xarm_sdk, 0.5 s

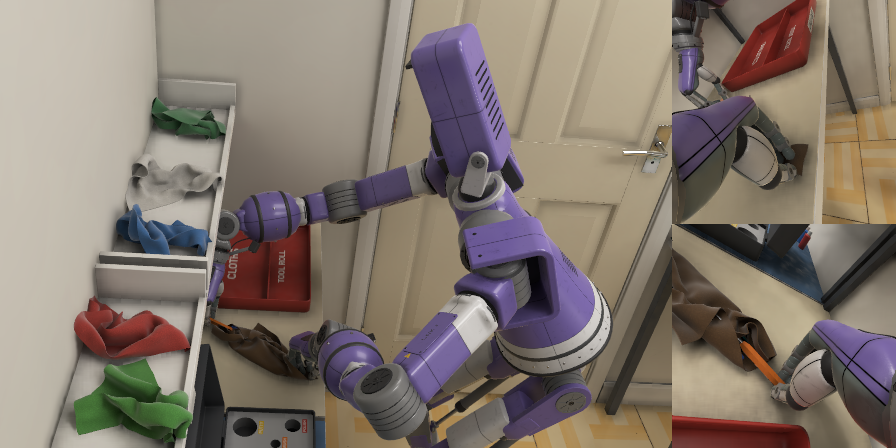R 626 -87 16, 0 -1 -100, 33 95 -1, 6, tips 17 38 124, 17 60 126, 4 57 125, -12 51 121. L 391 63 16, 0 0 -100, -53 85 0, 6, tips 15 -35 124, 21 -55 125, 4 -56 125, -13 -51 122. Base. Camera 472 1266 1305, -7 -80 -59, -100 1 9
right.set_servo_cartesian([625.8, -86.6, 16.5, -179.5, 0.1, 161.0])
right.set_gripper_position(51)
right.move_thumb(16.9, 37.5, 124.1)
right.move_index(17.0, 59.5, 125.6)
right.move_middle(4.0, 57.0, 125.0)
right.move_ring(-12.0, 51.0, 120.7)
left.set_servo_cartesian([391.2, 63.0, 15.8, -179.8, -0.1, -147.8])
left.set_gripper_position(53)
left.move_thumb(14.6, -34.7, 123.9)
left.move_index(21.1, -54.8, 125.0)
left.move_middle(3.9, -56.5, 125.0)
left.move_ring(-12.7, -50.7, 121.7)
base.move(0.0, 0.0, 0.0)

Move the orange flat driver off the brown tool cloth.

right.set_servo_cartesian([625.8, -86.5, 16.2, -179.5, 0.1, 161.0])
right.set_gripper_position(0)
right.move_thumb(15.9, 69.5, 107.1)
right.move_index(19.9, 35.3, 115.2)
right.move_middle(4.6, 47.3, 120.3)
right.move_ring(-11.7, 50.3, 119.8)
left.set_servo_cartesian([391.2, 63.7, 8.4, -179.8, -0.1, -147.8])
left.set_gripper_position(56)
left.move_thumb(14.8, -34.4, 124.0)
left.move_index(20.4, -54.8, 124.8)
left.move_middle(3.7, -57.0, 124.9)
left.move_ring(-12.7, -50.8, 121.6)
base.move(0.0, 0.1, 0.0)
